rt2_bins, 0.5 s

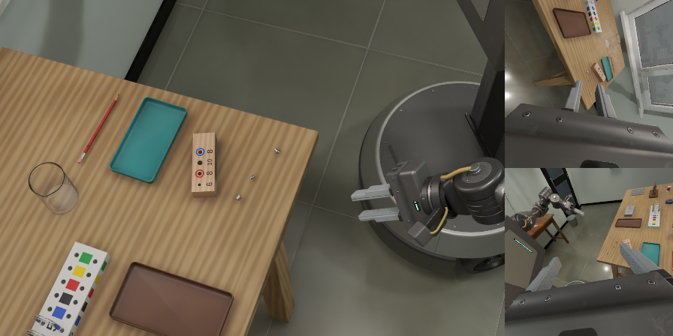R 442 -188 415, 7 91 -40, 99 -11 -8, 110. L 450 361 232, 72 -40 -57, 10 -76 65, 25. Camera 657 813 1378, -4 -45 -89, -95 29 -10

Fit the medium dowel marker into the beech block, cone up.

0 128 128 128 128 128 128 0 135 109 117 113 150 144 196
